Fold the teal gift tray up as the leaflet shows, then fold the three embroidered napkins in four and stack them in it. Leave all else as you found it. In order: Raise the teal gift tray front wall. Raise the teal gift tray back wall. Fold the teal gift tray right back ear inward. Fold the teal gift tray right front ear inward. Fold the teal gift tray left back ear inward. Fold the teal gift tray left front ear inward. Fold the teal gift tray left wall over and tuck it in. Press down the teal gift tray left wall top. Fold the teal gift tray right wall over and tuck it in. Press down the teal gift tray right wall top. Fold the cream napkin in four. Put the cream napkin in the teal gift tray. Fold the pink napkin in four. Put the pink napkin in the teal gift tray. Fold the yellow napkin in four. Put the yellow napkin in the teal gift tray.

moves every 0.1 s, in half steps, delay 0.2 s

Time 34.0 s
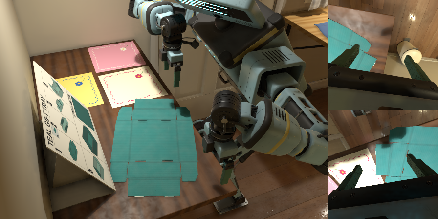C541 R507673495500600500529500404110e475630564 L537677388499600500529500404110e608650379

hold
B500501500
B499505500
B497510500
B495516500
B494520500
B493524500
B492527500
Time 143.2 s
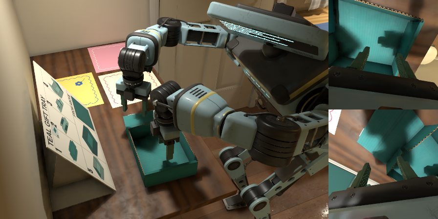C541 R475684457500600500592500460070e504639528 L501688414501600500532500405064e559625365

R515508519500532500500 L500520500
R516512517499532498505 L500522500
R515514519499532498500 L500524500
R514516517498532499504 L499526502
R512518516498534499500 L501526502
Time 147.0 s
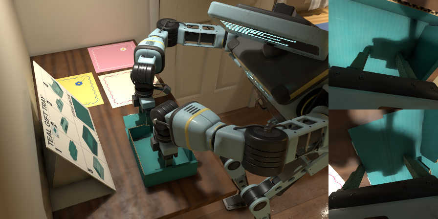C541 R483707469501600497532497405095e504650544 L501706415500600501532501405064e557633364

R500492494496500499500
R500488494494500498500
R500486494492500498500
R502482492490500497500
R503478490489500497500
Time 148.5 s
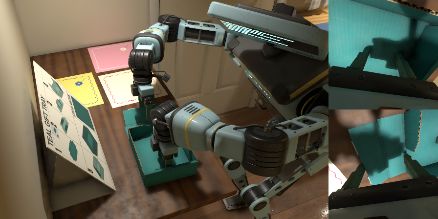C541 R483696467505598483531482407095e505648548 L501706415500600501532501405064e557633364

R503474489480498492500
R502476488479498494487
R502476486481500494500
R505476483485500493490
R506480479
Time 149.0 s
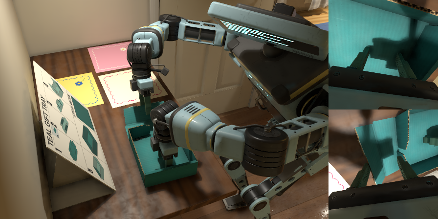C541 R484689465510595469530468410060e506649553 L501706415500600501532501405064e557633364

R505484476496500499493
R506484473
R509482469500500500496
R510484466
R511484464e496482472
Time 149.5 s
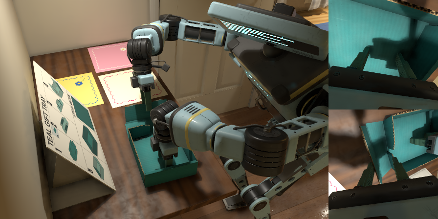C541 R486684460512593465530463412040e505647549 L501706415500600500532501405064e557633364

R510486461
R510490461
R505498476
R500500492
hold
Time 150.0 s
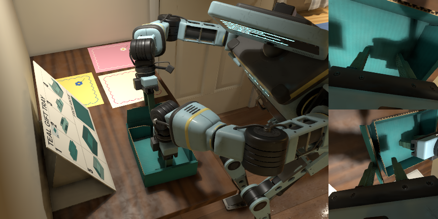C541 R489680451512593465530463412040e504644541 L501706415500600501532501405064e556633365

hold
hold
R492512519496500499500
R483520541494500498500
R480524552491500495500
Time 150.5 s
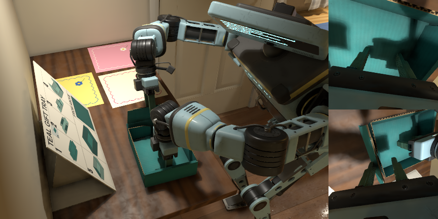C541 R489679451512593465530463412040e504645543 L501706415500600501532501405064e556633365

R480522552489498495496
R477520556485500495500
R476516560483500495491
R477514562481500492500e524524566
R477512562480500492491e528522565
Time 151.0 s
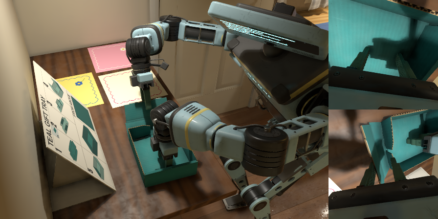C541 R484685465515588455528452417029e508653560 L501706415500600501532501405064e557633364

R478520558478500491500e530528559
R481530551475500492495
R486540533475500492500
R491544516478500491500
R497538497481500492500
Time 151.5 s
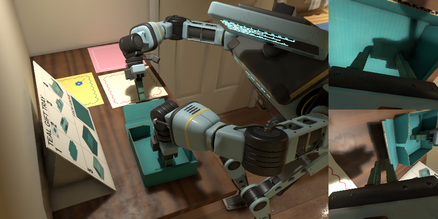C541 R479691481521575437524434429013e515661575 L501706415500600501532501405064e557633364

R502528488487500494500
R503514489
R499506496498500499500
hold
hold
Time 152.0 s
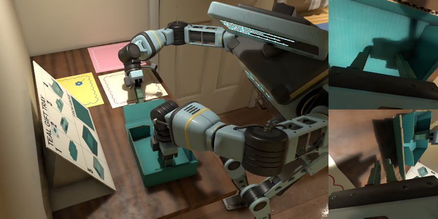C541 R479698480524566429521425438013e517667576 L501706415500600501532501405064e556633364

R502500488496500499500
R504498474492500498500
R508490467494498498500
R508480467496498499500
R510474467
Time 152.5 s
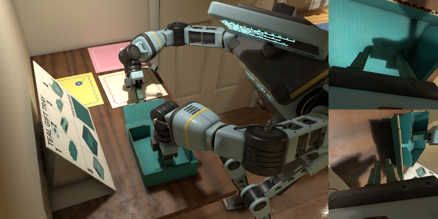C541 R480697477525563426521422441013e516668574 L501706415500600501532501405064e556633364

R509472469e488482486
R510474466
R511476464504500499500
R509478463506500502500
R510482461508500502505
